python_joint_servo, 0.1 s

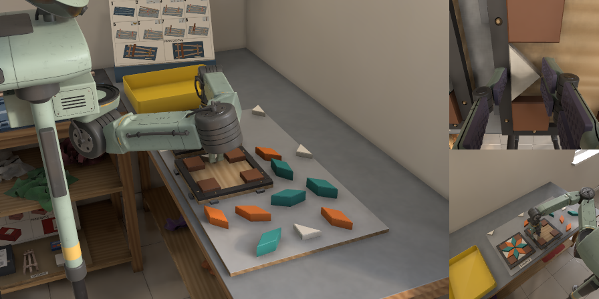R joints 53 103 -85 132 -77 85 78, 568 86 54, 0 0 -100, 0 -100 0, 42. Torso joints 618. Base. Camera 88 -1290 886, 31 81 -49, 93 -36 -1
arm.servo_j([0.927, 1.801, -1.477, 2.298, -1.336, 1.490, 1.367])
arm.gripper.move(0.042)
torso.move(0.618)
base.move(0.000, 0.000, 0.000)

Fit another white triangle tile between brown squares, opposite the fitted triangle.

arm.servo_j([0.929, 1.804, -1.446, 2.291, -1.314, 1.512, 1.363])
arm.gripper.move(0.052)
